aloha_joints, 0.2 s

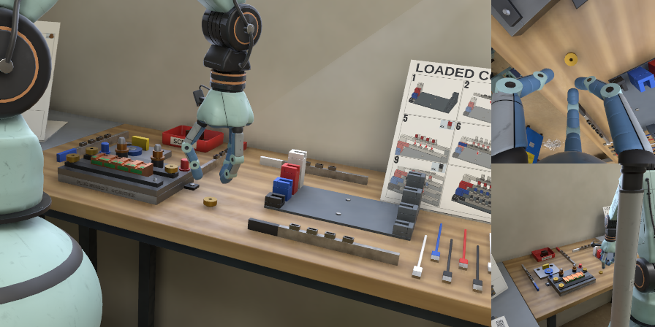R joints 23 18 126 7 29 35, 341 -146 70, 1 1 -100, 45 -89 0, 26, tips 0 -40 147, 10 6 146, -10 6 147. Torso joints 286. Base. Camera -483 -500 381, 89 34 -31, 37 -92 7
[0.395, 0.317, 2.206, 0.120, 0.502, 0.605, 0.18, 0.000, -0.040, 0.147, 0.010, 0.006, 0.146, -0.010, 0.006, 0.147, 0.286, 0.000, 0.000, 0.000]

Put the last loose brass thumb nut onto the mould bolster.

[0.384, 0.318, 2.208, 0.110, 0.498, 0.493, 0.25, 0.000, -0.030, 0.147, 0.021, 0.012, 0.146, -0.020, 0.012, 0.147, 0.286, 0.000, 0.000, 0.000]
